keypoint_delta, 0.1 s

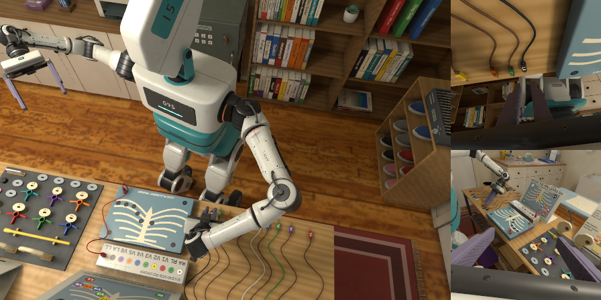R -630 793 711, 50 44 -75, -83 0 -56, 128. L -32 1077 401, 13 72 69, -98 0 19, 20. Base. Camera 1145, 2 84 53, 100 -2 0

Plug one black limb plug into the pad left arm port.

R500500500 L499519500502500500502500500 B500500500
